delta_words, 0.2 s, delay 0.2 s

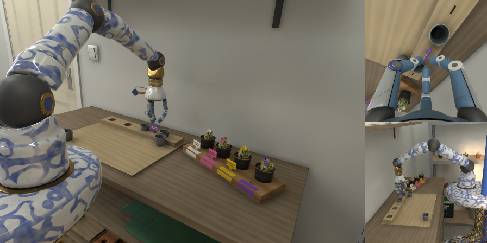R -102 339 981, 1 100 -2, 55 1 84, 18, tips 0 -17 147, 14 9 147, -14 9 146. Base. Camera 435, 2 33 94, 100 -5 0

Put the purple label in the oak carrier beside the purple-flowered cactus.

R left 7 down 4 away 6 tipaway 0 open 1i500500500m500500500 B500500500
